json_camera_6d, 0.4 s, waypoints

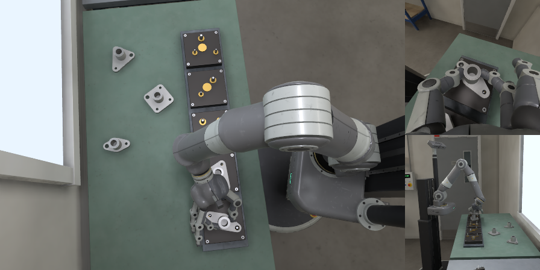R 65 269 956, 34 83 44, -90 42 -9, 31, tips 0 -29 175, 30 95 177, 0 25 178, -30 95 177. Camera 1095, 1 -21 -98
{"arm": {"position": [0.065, 0.269, 0.956], "rotation": [0.260, 0.361, -0.895, -0.903, 0.420, -0.093], "gripper": 0.031, "thumb": [0.000, -0.029, 0.175], "index": [0.030, 0.095, 0.177], "middle": [0.000, 0.025, 0.178], "ring": [-0.030, 0.095, 0.177]}}

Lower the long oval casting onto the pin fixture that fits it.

{"arm": {"position": [0.065, 0.271, 0.965], "rotation": [0.260, 0.362, -0.895, -0.903, 0.419, -0.093], "gripper": 0.016, "thumb": [0.000, -0.009, 0.168], "index": [0.030, 0.094, 0.177], "middle": [0.000, -0.005, 0.165], "ring": [-0.030, 0.095, 0.177]}}
